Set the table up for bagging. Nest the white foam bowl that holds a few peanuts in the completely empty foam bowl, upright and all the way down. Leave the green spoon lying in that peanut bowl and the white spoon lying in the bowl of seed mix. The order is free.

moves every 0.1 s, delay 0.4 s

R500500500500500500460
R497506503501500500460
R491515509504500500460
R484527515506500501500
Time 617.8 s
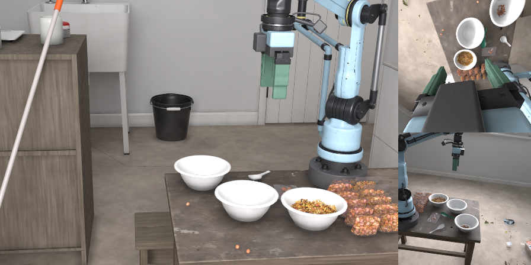C518 R541571525500600500488500599094

R477537520509500501460
R475543523510500501460
R473544525511500501463
R474544525511500501500
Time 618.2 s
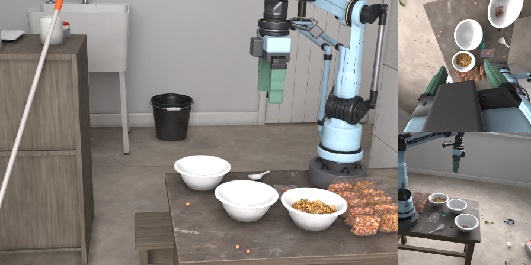C518 R538575527500600503488497599081

R474544524511500501500
R474544524511500501500
R474544525511500501500
R475545524510500502500
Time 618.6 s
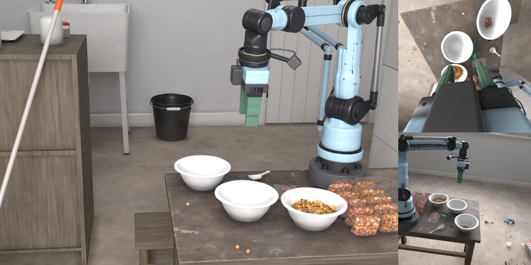C518 R528592537498599517488483598047

R475546524510500502500
R478543522510500501500
R481539519509500501500
R487530514
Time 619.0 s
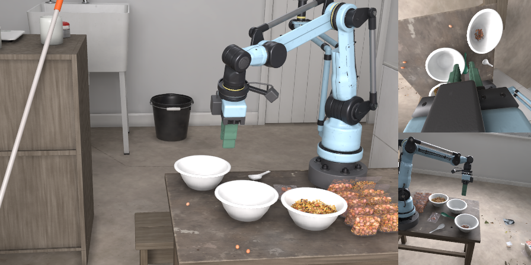C518 R517610546497595531489469594023

R492520508
R497510503501500500500
hold
hold
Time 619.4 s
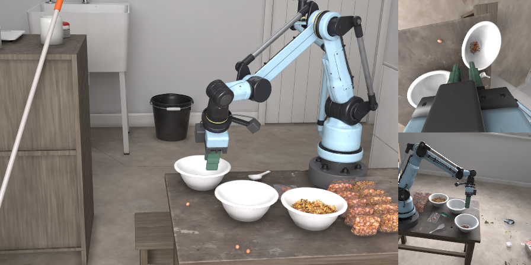C518 R509627554495590543489457590023

hold
R500506503
R499512506
R499515507
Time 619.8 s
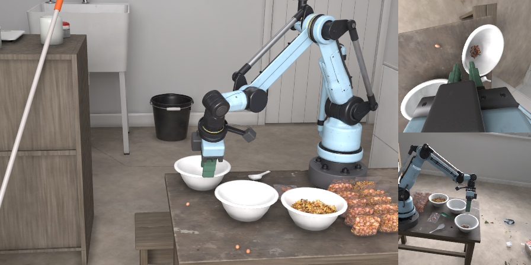C518 R508631556495590544489456589023

R499513506
R500508504
hold
hold
R500500500500500500492
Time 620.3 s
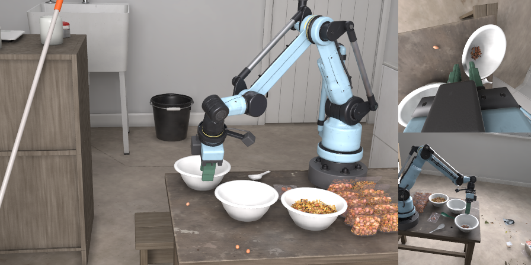C518 R507635557495590544489456589023

hold
hold
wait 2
R500499500500500500494
hold
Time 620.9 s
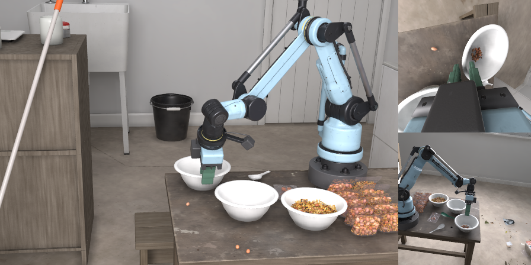C518 R507637559495590544489456589023

R500500500500500500495
hold
hold
R500499500
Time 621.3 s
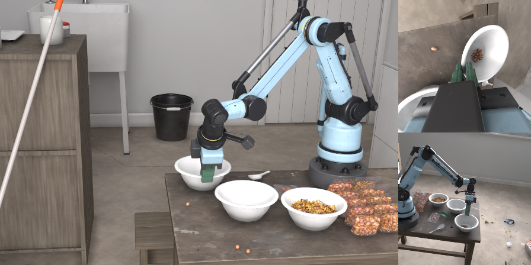C518 R507636559495590544489456589012

R501490499
R502480496
R508470487
R514466477
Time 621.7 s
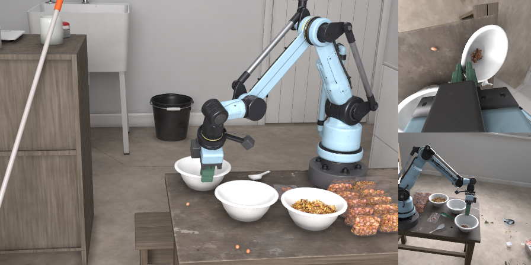C518 R507636559495590544489456589011

R520468466
R524474460
R527480455501500500500
R527486454
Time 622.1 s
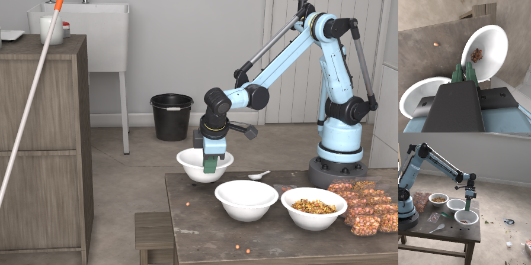C518 R509628555495590544489456589011

R528491452
R528495454
R525500458
R520504466500500500500
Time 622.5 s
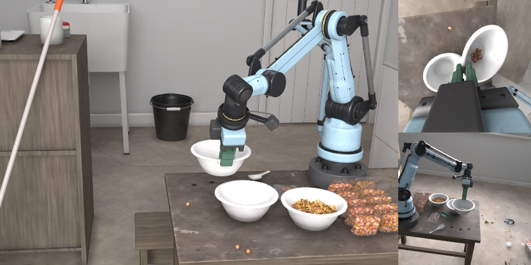C518 R519618539494589545490455589011

R513508478
R507508488
R502506496
hold
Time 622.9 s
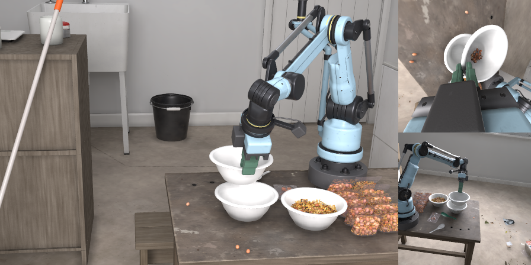C518 R530616522494589545489455589011

hold
R500500500
hold
hold
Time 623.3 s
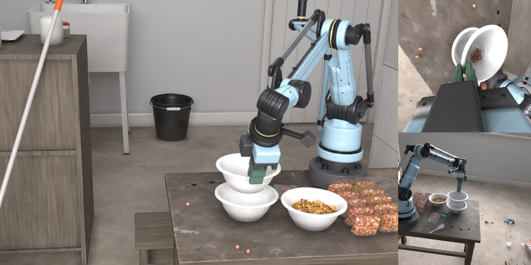C518 R533619517494589545490455588011

R500506500
R500514500500500499500
R500523500
R500528500
R500527500
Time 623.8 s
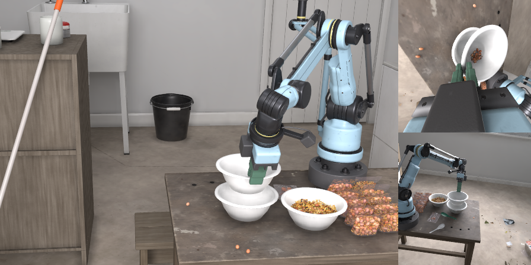C518 R533619517494589545490455589011

R500521500499500500515
R500514500
R499508500
R499504500
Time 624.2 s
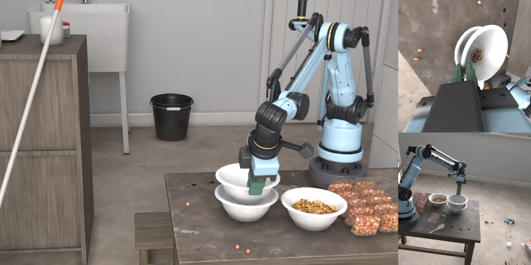C518 R533627517495589545489455588011

hold
hold
hold
hold
